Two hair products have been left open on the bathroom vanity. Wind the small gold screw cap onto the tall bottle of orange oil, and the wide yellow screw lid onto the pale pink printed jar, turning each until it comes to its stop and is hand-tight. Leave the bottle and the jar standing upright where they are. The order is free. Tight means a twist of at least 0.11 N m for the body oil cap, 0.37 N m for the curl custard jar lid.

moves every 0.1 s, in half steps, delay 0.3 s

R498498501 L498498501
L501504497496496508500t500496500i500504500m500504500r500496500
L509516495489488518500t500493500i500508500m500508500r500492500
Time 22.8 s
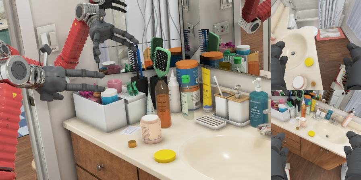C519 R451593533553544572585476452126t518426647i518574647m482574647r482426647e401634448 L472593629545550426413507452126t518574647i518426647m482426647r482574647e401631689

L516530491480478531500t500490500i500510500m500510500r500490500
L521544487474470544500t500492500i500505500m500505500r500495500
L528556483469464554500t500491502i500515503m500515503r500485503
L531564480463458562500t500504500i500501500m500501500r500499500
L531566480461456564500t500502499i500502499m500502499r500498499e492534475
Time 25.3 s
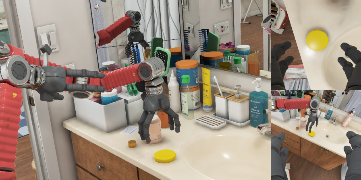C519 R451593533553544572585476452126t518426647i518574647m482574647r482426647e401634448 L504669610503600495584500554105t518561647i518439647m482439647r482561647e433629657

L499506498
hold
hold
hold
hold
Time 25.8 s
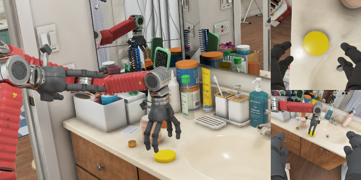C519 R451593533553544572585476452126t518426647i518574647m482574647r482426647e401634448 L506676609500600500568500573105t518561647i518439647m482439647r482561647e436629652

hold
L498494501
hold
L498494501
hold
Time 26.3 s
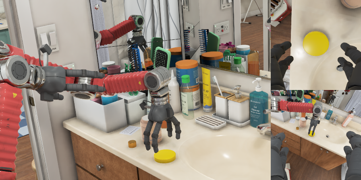C519 R451593533553544572585476452126t518426647i518574647m482574647r482426647e401634448 L506676609500600500568500573105t518561647i518439647m482439647r482561647e436629652

hold
L497516499t500497500i500502500m500502500r500498500
L499534498t500494500i500505500m500505500r500495500
L499548498
L500548500i500505500m500505500r500495500
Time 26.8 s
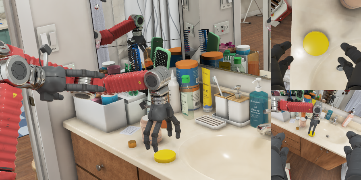C519 R451593533553544572585476452126t518426647i518574647m482574647r482426647e401634448 L506675610500600500568500573105t518561647i518439647m482439647r482561647e436629652

L500540500i500505500m500505500r500495500
L499526498t500499500i500505500m500505500r500495500
L497514499t500498500i500505500m500505500r500495500
Lt500497500i500505500m500505500r500495500
Lt500497500i500505500m500505500r500495500
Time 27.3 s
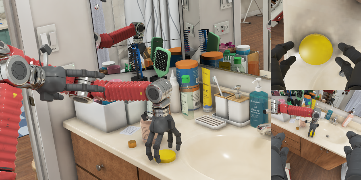C519 R451593533553544572585476452126t518426647i518574647m482574647r482426647e401634448 L506687609500600500568500573093t518555647i518446647m482446647r482554647e435632650

Lt500496500i500505500m500505500r500495500
Lt500496500i500505500m500505500r500495500
Lt500496500i500505500m500505500r500495500
Lt500496500i500505500m500505500r500495500
Lt500496500i500505500m500505500r500495500
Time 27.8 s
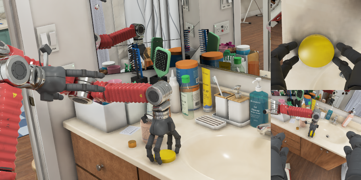C519 R451593533553544572585476452126t518426647i518574647m482574647r482426647e401634448 L506689609500600500568500573081t518551647i518453647m482453647r482547647e435633650

Lt500496500i500505500m500505500r500495500
Lt500496500i500505500m500505500r500499500
Lt500496500i500500501m500500501
Lt500499500i500501500m500501500r500499500
Lt500490499i500515498m500515498r500484498
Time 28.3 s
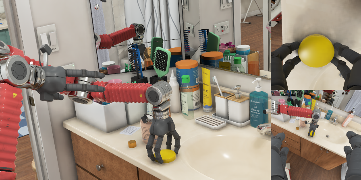C519 R451593533553544572585476452126t518426647i518574647m482574647r482426647e401634448 L506689609500600500568500573070t518545647i518459647m482459647r482542647e435633650

Lt500481497i500530493m500530493r500470494
Lt500474495i500538489m500538489r500462490
hold
Li500534490m500535490
hold
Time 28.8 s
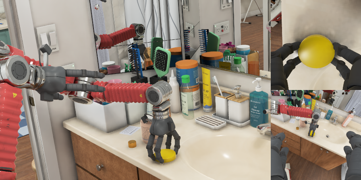C519 R451593533553544572585476452126t518426647i518574647m482574647r482426647e401634448 L506689609500600500568500573062t519541646i518463646m482462646r482539646e435633650

L498494501500498500500
L497480503500494500500
L497460509500488500500
L497436516500472500500
L494418523500456500500
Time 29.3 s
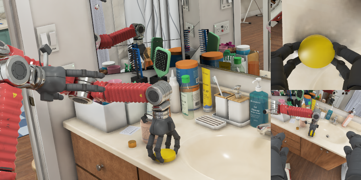C519 R451593533553544572585476452126t518426647i518574647m482574647r482426647e401634448 L506688609500600500567500574061t519540646i518463646m482463646r482539646e435633650

L488412543500444500500e499468544
L484414562500438500500e494450569
L477426581500434500500e486440582
R498496501 L475440589498434501500e476440585
L474458592498438501500e467458575
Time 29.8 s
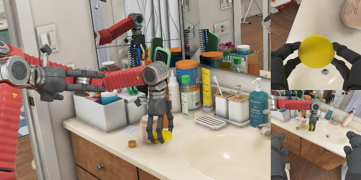C519 R451593533553544572585476452126t518426647i518574647m482574647r482426647e401634448 L504670617500600500537500593061t519540646i518463646m482463646r482539646e435628656

L475476587501444502500
L480492577501452502500
L484508564500460500500
L487512546500470500500
L489510533500480500500
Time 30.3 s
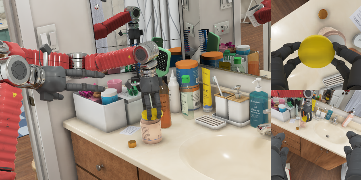C519 R451593533553544572585476452126t518426647i518574647m482574647r482426647e401634448 L498659637500600500486500599061t519540646i518463646m482463646r482539646e428616676

L495504516500490500500
L497500505500496500500
hold
hold
L500502500
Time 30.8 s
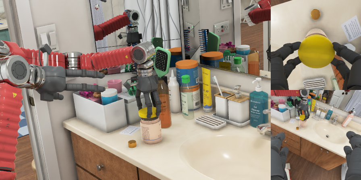C519 R451593533553544572585476452126t518426647i518574647m482574647r482426647e401634448 L495661649500600500462500592061t519540646i518463646m482463646r482539646e422616683

L500510500
L500514500
L500516500
L500516500
L498514501
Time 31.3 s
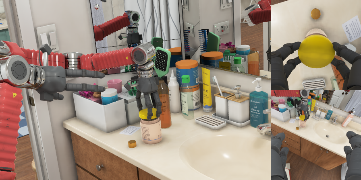C519 R451593533553544572585476452126t518426647i518574647m482574647r482426647e401634448 L496663649500600500461500592061t519540646i518463646m482463646r482539646e422616682

L498512501
L498508501
hold
hold
hold
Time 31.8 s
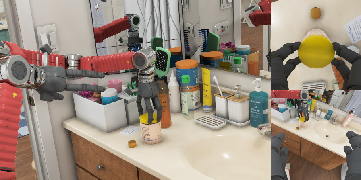C519 R451593533553544572585476452126t518426647i518574647m482574647r482426647e401634448 L496667649500600500461500592061t519540646i518463646m482463646r482539646e421618682

L499504503500512500500i501534490m501535490r501464490
L499510503500534500500i501534490m501535490r501464490
L499516503500554500500i501534490m501535490r501464490
L501522502501568502500i501534490m501535490r501464490
L501526502501574502500i501534490m501535490r501465490
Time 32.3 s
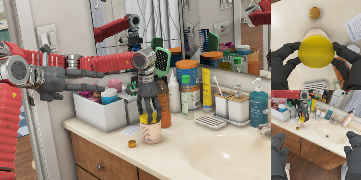C519 R451593533553544572585476452126t518426647i518574647m482574647r482426647e401634448 L496667649500600500467500595061t519540646i518463646m482463646r482539646e421618682

L501528502501578502500
L501530502501578502500
L501532502501578502500
L501532502503578501500
L501534502503580501500
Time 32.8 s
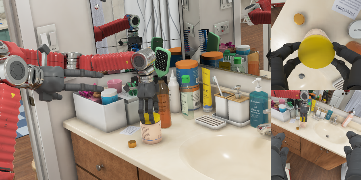C519 R450593533553544572585476452126t518426647i518574647m482574647r482426647e401634448 L496668649501600500530500595060t519540646i518463646m482463646r482538646e421616683

L501534502501578502500
L500534500501578502500
L500534500503578501500
L500534500503580501500
L500534500503578501500
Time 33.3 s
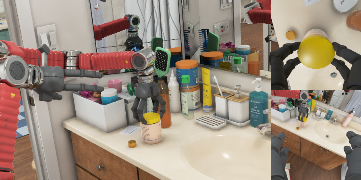C519 R450593533553544572585476452126t518426647i518574647m482574647r482426647e401634448 L496668649501600499585500553060t519539646i518463645m482462646r482538646e421614684

L500534500503578501500
L500534500503578501500
L500534500503578501500
L500534500501580502500
L500536500500580500500
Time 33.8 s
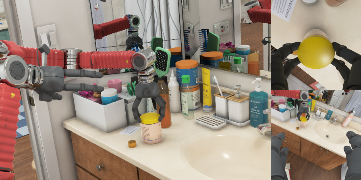C519 R450593533553544572585476452126t518426647i518574647m482574647r482426647e401634448 L496668649501600500600499493060t519539646i518463645m482462646r482538645e422612684

L500536500500578500500
L500534500501578502500
L500534500501580502500
L499536498500580500500
L497536499500580500500
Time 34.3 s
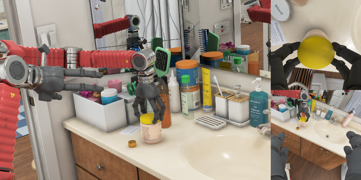C519 R450593533553544572585476452126t518426647i518574647m482574647r482426647e401634448 L496668649501600500566500425060t519539646i518463645m482462645r482538645e422610685

L497536499501578502500
L498536501501578502500
L498536501499578503500
L497536499499578503500
L497538499501578502500
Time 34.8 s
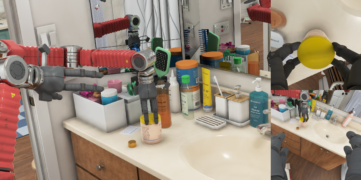C519 R450593533553544572585476452126t518426647i518574647m482574647r482426647e401634448 L496668649501600500501500400060t519539646i518463645m482462645r482538645e422609685

L497538499501570502500
L497536499501552502500
L497536499501538504500
L496538499499530504500
L496538499499528503500
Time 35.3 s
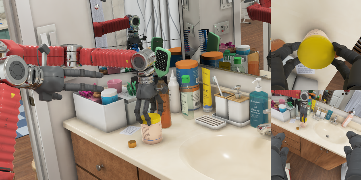C519 R450593533553544572585476452126t518426647i518574647m482574647r482426647e401634448 L496668649501600500440501420060t519539646i518463645m482462645r482538645e422608686

L496538499501530502500
L496538499501530502500
L496538499501530504500
L496538499501530504500
L496538499501530504500
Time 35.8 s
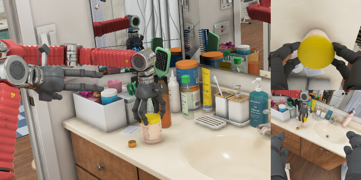C519 R450593533553544572585476452126t518426647i518574647m482574647r482426647e401634448 L496668649501600500422501438060t519539646i518463645m482462645r482538645e422607686

L496538499499528503500
L496538499499522503500
L494538502501516504500
L494538502501514504500
L503502503500500500500
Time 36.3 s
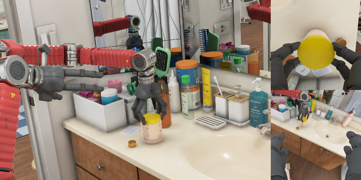C519 R450593532553544572585476452126t518426647i518574647m482574647r482426647e401634448 L496668649501600500410501457060t519539646i518463645m482462645r482538645e422607686

hold
hold
L497504499
hold
Lt499479495i500532491m500533491r500467492
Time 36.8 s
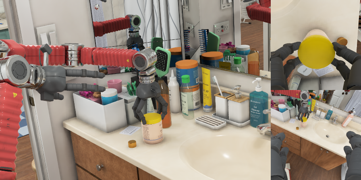C519 R451593533553544572585476452126t518426647i518574647m482574647r482426647e401634448 L497668649501600500409501459060t519540646i518463646m482463646r482538645e422607686

L497502499t499490499i500516498m500516498r500484498
L498500501t500500501i500500501m500500501r500499500
L498498501t500501500i500499500r500501500
L498496501m500499500
Lt500500499i500500499
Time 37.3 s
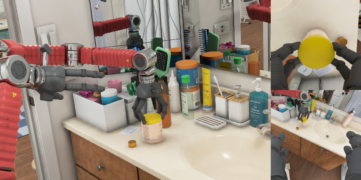C519 R451593533553544572585476452126t518426647i518574647m482574647r482426647e401634448 L497668649501600500409501459061t519540646i518462646m482462646r482539645e422606686

Lt500501500i500499500m500499499r500501500
Lt500505500i500495500m500495499r500505500
Lt499509500i500490500m500490500r500510501
Lt499512500i500486500m500487500r500512501
Lt499506501i500491501m500491501r500508501
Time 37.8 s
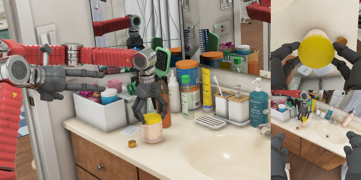C519 R451593533553544572585476452126t518426647i518574647m482574647r482426647e401634448 L497668649501600500409501459067t520543646i518460646m482459646r482541645e422606686

Li500496500m500496500r500503500
Lt500499500
Lt500496500m500501500
L498486501500494500500t500493499i500503500m500504500r500496500
L498468501500486500500t500490500i500507500m500507500r500493500
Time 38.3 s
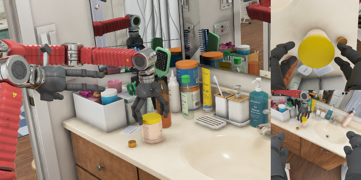C519 R451593533553544572585476452126t518426647i518574647m482574647r482426647e401634448 L497668649501600500409501459089t519553647i518448647m482447646r482552647e422606686

L497462499500466500500t500490500i500510500m500510500r500490500
L495468497498442501500i500511500m500511500r500489500
L491474497498422501500t500496500i500512500m500512500r500488500
L486482496498412501500t500497500i500511500m500511500r500489500
L484486495500406500500t500496500i500505500m500505500r500495500
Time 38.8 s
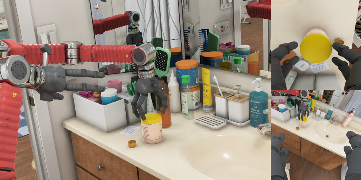C519 R451593533553544572585476452126t518426647i518574647m482574647r482426647e401634448 L497662649501600500418501443070t519541647i518455646m482455646r482545646e422605686

L481488493500404500500t500495500i500505500m500504500r500496500
L481492491498404501500t500495500
L481494491498402501500t500499500i500502500
L481494491500404500500t500491498i500514497m500514497r500485497
L481496491500404500500t500498500i500501500m500501500r500499500
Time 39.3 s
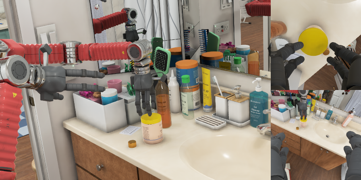C519 R451593533553544572585476452126t518426647i518574647m482574647r482426647e401634448 L493658648501600500488500401053t519535647i518466646m482466646r482534646e421605688

L481496491498402501500t500493499i500509499m500509499r500491499
L481496491498402501500t500503501i500494502m500494502r500507502
L479498492498402501500i500495501r500505501
L481498491500402500500m500494501
L481498491500402500500
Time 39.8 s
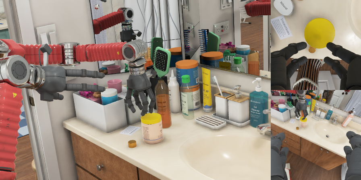C519 R451593533553544572585476452126t518426647i518574647m482574647r482426647e401634448 L488658645501600500569499428039t519529646i518474646m482473646r482526646e418606689

L481500491500404500500
L481500493498404501500
L481502493498404501500
L481502493500404500500
L481506491500402500500
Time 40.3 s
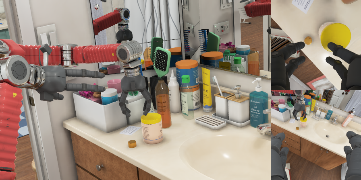C519 R451593533553544572585476452126t518426647i518574647m482574647r482426647e401634448 L483658643501600501599499510048t519532647i518468647m482468647r482532647e416608690

L483506493498404501500
L484510495498402501500e493504504
L486512494500404500500
L487516493500404500500
L488530495498416501500
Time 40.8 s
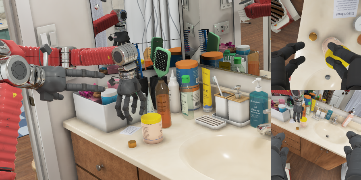C519 R451593533553544572585476452126t518426647i518574647m482574647r482426647e401634448 L479660641501600500554500584048t519532647i518468647m482468647r482532647e414610691

L491546499498440501500
L496552499500464500500
L497546499
L500530500
L498512501500500500500
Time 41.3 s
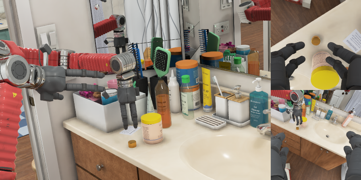C519 R451593533553544572585476452126t518426647i518574647m482574647r482426647e401634448 L476669640500600500486500599048t519532647i518468647m482468647r482532647e412613691

hold
hold
L500500500m500501500r500499500
L500516500t500496500i500504500m500504500r500496500
L498534501t500495500i500505500m500505500r500495500
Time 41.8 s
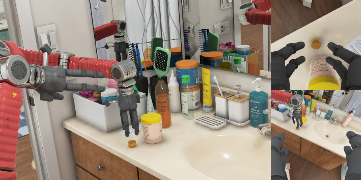C519 R451593533553544572585476452126t518426647i518574647m482574647r482426647e401634448 L476674640500600500483500598048t519532647i518468647m482468647r482532647e411616691

L498546501t500495500i500505500m500505500r500495500
L498548501t500495500i500505500m500505500r500495500
L498540501t500495500i500505500m500505500r500495500
L497530499t500495500i500505500m500505500r500495500
L498514501500500500500t500495500i500505500m500505500r500495500
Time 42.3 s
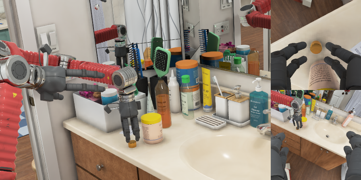C519 R451593533553544572585476452126t518426647i518574647m482574647r482426647e401634448 L476683640500600500483500599038t519527647i518473647m482473647r482527647e411618690

Lt500495500i500505500m500505500r500495500
Lt500495500i500505500m500505500r500495500
Lt500495500i500505500m500505500r500495500
Lt500495500i500505500m500505500r500495500
Lt500495500i500505500m500506500r500495500
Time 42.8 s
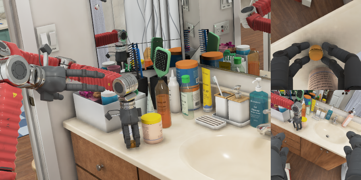C519 R451593533553544572585476452126t518426647i518574647m482574647r482426647e401634448 L476688640500600500483500599025t519520647i518479647m482479647r482521647e410621689

Lt500495500i500505500m500506500r500495500
Lt500495500i500505500m500506500r500495500
Lt500495500i500505500m500506500r500494500
Lt500499499i500502499m500503499r500497499
Lt500496498i500507497m500508497r500493497
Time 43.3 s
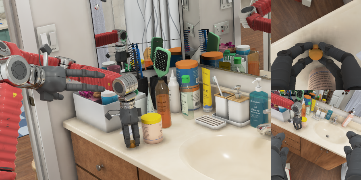C519 R451593533553544572585476452126t518426647i518574647m482574647r482426647e401634448 L476688640500600500483500599010t519512647i518486647m482487647r482513647e410621689

L499498498t500493496i500512494m500512494r500488494
Lt500491496i500513494m500514493r500486493
Lr500487494
Lm500511495
Lm500507498r500492497
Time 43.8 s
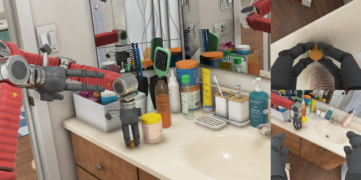C519 R451593533553544572585476452126t518426647i518574647m482574647r482426647e401634448 L476688640500600500483500599005t519510646i518489646m482490646r482511646e410621689

Li500512495m500505498r500494498
hold
L498494501
L498476501
L500454500
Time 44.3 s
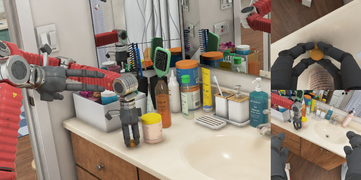C519 R451593533553544572585476452126t518426647i518574647m482574647r482426647e401634448 L476688640500600500483500599004t520510646i518489646m482494645r482507645e411621689

L500426500500494500500
L501408502500488500500
L504388507500482500500
L510382513500476500500
L524388530501474502500
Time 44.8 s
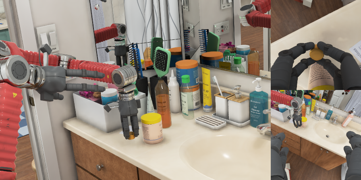C519 R451593533553544572585476452126t518426647i518574647m482574647r482426647e401634448 L476677640500600500480500598004t520510646i518489646m482494645r482507645e411618690

L540398548501474502500
L553412563500472500500
L561424573500472500500t498492496i501513494m501505498r501494497e525464492
L564434578500474500500e527454492
L567438582500474500500i501513494m501504498r501494497e533458484
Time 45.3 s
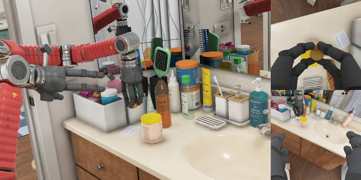C519 R451593533553544572585476452126t518426647i518574647m482574647r482426647e401634448 L483648648500600500459500591004t520510646i518489646m482494645r482507645e415609691

L565450580502474499500i501512495m501505499r501494498e537468476
L563464575502476499500i501512495m501505499r501494498
L554484567501480497500i501512495m501505498r501494498
L544504555501484497500i501512494m501505497r501494497
L534512542502488499500i501512495m501505497r501494497
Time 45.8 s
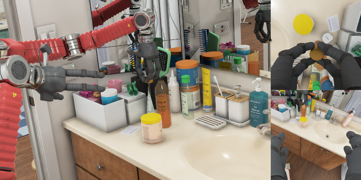C519 R451593533553544572585476452126t518426647i518574647m482574647r482426647e401634448 L500633669499600499437500578004t520510646i518490645m482493645r482507645e423599687

L524512530504490499500i502512495m502505498r502494497
L513506515i502512495m502505498r502494497
Lt498492496i502512495m502504498r502494497
L498498501i502512495m502505498r502494497
Li502512495m502505498r502494497
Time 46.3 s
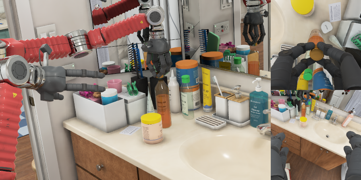C519 R451593533553544572585476452126t518426647i518574647m482574647r482426647e401634448 L510634681499600500428499569004t520509645i518490645m482493645r482507645e431595680

Lt499494498i500510496m500509496r500490496
hold
L498498501
L500504500
L499510498
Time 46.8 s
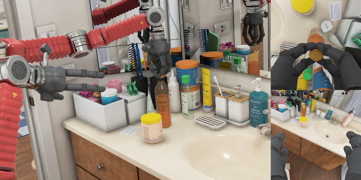C519 R451593533553544572585476452126t518426647i518574647m482574647r482426647e401634448 L510634681499600500428499569000t520507644i518492645m482494645r482508645e431595680

L499512498
L500510500
L500510500
L497510499
L498508501
